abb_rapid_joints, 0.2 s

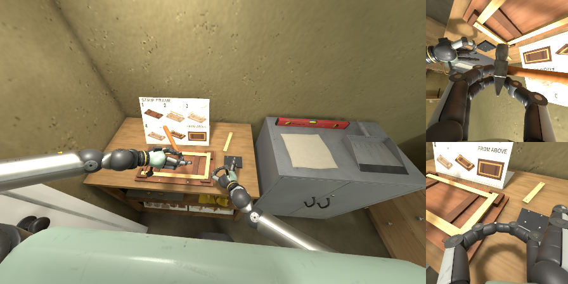R joints 4 28 -61 105 26 -28 106, 496 4 73, 80 42 -44, 49 -87 7, 0, tips 0 -9 129, 23 96 135, 0 5 130, -23 98 133. L joints 78 81 -115 127 -7 -3 -20, 469 191 211, 49 -65 -58, 76 64 -8, 13, tips 0 19 143, 23 -12 145, 0 -12 145, -23 -71 146. Torso joints 866. Base. Head 5 52. Camera 129 8 766, 62 5 -79, 8 -100 0
T_ROB_R: MoveAbsJ [3.8,28.4,-61.2,105.4,25.5,-27.6,106.4], vmax, fine, tool0;
T_ROB_R: g_MoveTo 0.0;
T_ROB_R: Set_thumb [0.0,-9.0,128.9];
T_ROB_R: Set_index [23.0,96.4,134.6];
T_ROB_R: Set_middle [0.0,4.6,130.2];
T_ROB_R: Set_ring [-23.0,98.4,132.9];
T_ROB_L: MoveAbsJ [78.3,80.8,-115.4,127.1,-7.2,-3.3,-20.1], vmax, fine, tool0;
T_ROB_L: g_MoveTo 12.9;
T_ROB_L: Set_thumb [0.0,18.9,143.4];
T_ROB_L: Set_index [23.0,-12.5,144.5];
T_ROB_L: Set_middle [0.0,-11.7,144.9];
T_ROB_L: Set_ring [-23.0,-70.6,146.1];
Set_torso [866.0];
Set_base [0.0,0.0,0.0];
Set_head [4.7,51.6];

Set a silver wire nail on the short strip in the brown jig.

T_ROB_R: MoveAbsJ [0.6,19.8,-64.6,102.2,36.6,-26.2,97.8], vmax, fine, tool0;
T_ROB_R: Set_thumb [0.0,-3.5,124.5];
T_ROB_R: Set_index [23.0,98.5,133.3];
T_ROB_R: Set_middle [0.0,-1.4,126.2];
T_ROB_R: Set_ring [-23.0,99.9,132.1];
T_ROB_L: MoveAbsJ [78.3,80.9,-115.4,127.2,-7.1,-3.5,-20.2], vmax, fine, tool0;
T_ROB_L: g_MoveTo 0.0;
T_ROB_L: Set_thumb [0.0,1.2,135.8];
T_ROB_L: Set_index [23.0,-1.3,139.7];
T_ROB_L: Set_middle [0.0,2.8,138.9];
Set_base [0.0,-0.2,0.0];
